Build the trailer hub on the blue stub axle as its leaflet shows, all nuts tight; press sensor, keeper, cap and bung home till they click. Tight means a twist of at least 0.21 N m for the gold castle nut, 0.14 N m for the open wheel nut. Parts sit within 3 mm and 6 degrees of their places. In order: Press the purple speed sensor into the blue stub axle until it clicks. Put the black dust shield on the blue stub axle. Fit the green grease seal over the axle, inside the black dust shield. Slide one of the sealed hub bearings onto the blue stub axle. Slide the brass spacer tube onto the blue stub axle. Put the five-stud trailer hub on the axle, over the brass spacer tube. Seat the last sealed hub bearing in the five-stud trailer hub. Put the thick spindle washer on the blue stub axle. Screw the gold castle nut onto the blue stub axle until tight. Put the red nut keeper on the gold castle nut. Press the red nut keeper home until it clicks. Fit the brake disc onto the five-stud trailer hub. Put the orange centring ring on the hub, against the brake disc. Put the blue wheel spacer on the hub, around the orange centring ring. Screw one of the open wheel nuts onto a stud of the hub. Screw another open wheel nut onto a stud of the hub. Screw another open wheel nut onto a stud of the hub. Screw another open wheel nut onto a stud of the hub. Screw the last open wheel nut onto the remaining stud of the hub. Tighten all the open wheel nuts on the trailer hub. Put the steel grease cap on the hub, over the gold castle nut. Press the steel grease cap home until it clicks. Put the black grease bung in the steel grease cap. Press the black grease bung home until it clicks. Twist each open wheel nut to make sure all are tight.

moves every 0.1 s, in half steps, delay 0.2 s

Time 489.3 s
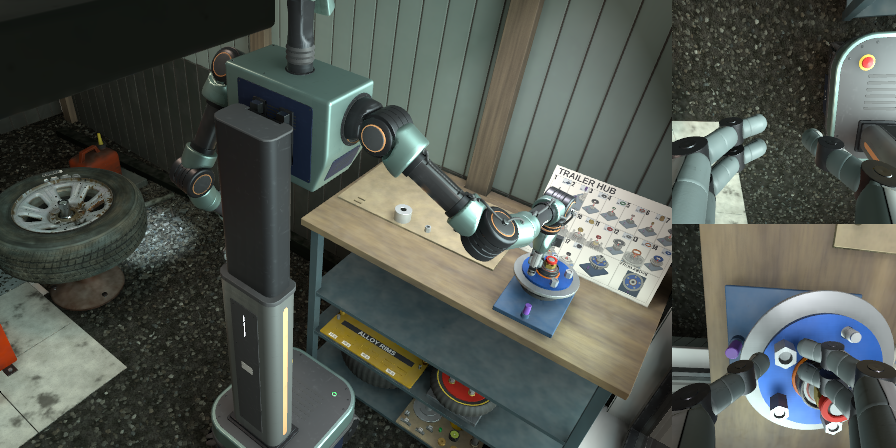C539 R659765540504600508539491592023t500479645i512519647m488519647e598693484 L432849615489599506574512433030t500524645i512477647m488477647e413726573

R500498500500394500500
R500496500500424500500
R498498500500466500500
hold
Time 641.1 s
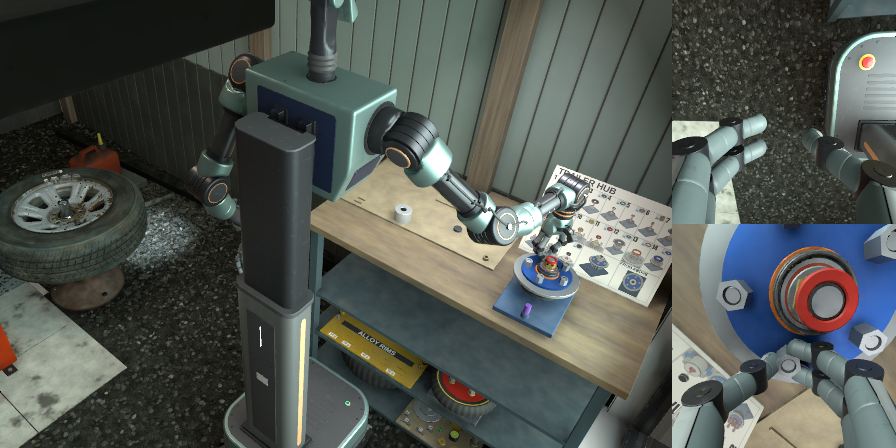C539 R675769559500600500403500474006t500489644i512511646m488513646e610710513 L444848606489599506574512433030t500524645i512477647m488477647e426725563

R494498501502504500500t500525486i500481491
Rm500478489
hold
R496498501502498498500t500521488i500484492m500480491
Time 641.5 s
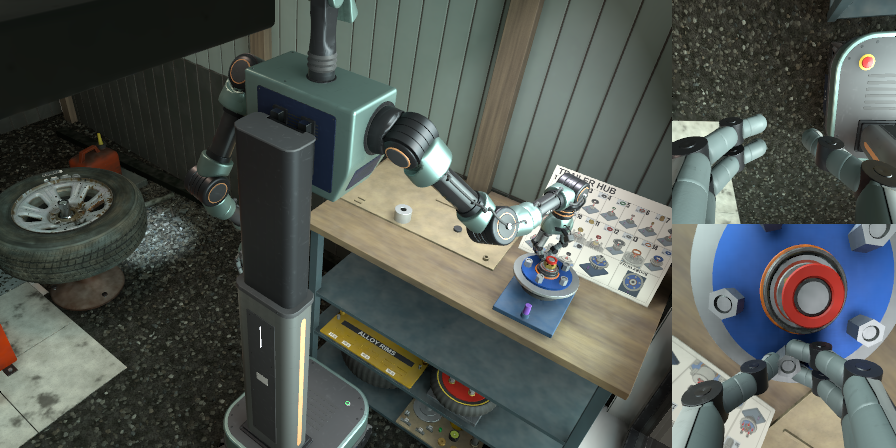C539 R675769559500600499401500484004t500490644i512510646m488512646e610710513 L444848606489599506574512433030t500524645i512477647m488477647e426725563

R497498503502482498500t500518491i500486494m500483493
R497498503502470500500t500516492i500488494m500484493
R500498500500488500500t500515493i500489495m500486494
R508498498500512498500t500514493
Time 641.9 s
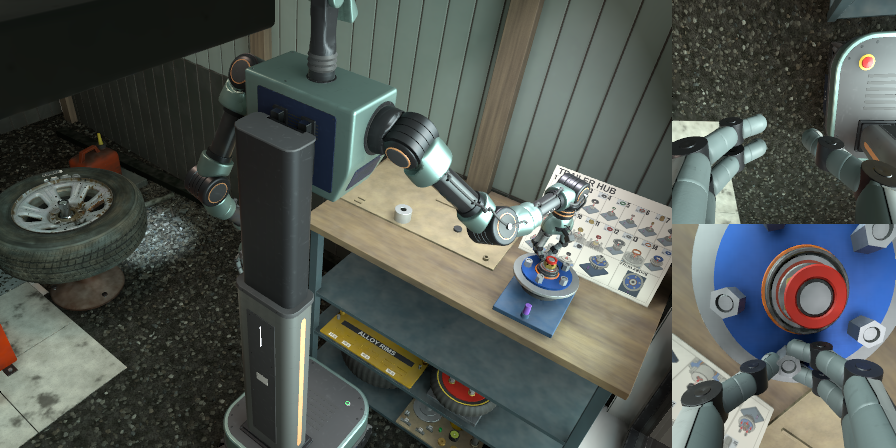C539 R675769559500600500402500479005t500490644i512511646m488513647e610710513 L444848606489599506574512433030t500524645i512477647m488477647e426725563

R514498497500530498500t500513494i500489496m500487495
R519498494502538498500t500510496m500488496
R523498491502540498500t500509496i500490496m500488495
R524498489500540498500
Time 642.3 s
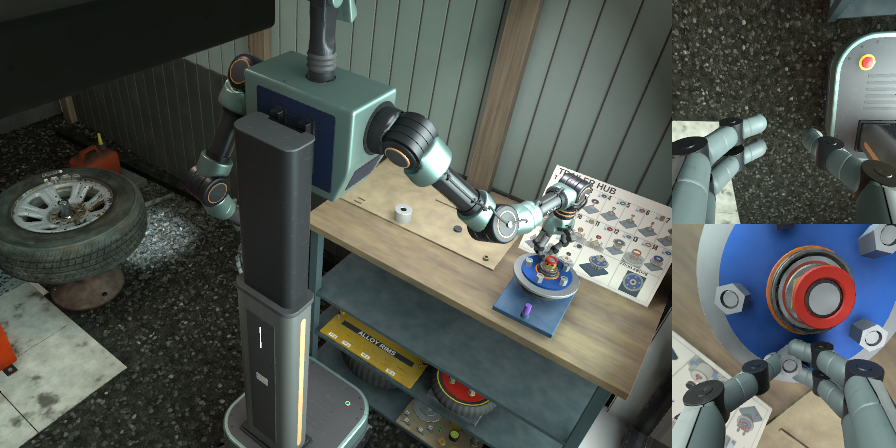C539 R676769559499600500402499483003t500492644i512511646m488513647e611709515 L444848606490599506574512433030t500524645i512477647m488477647e426726563

R520500489500538498500t500509496
R514502489500530498500
R508500490500518498500m500488496
hold
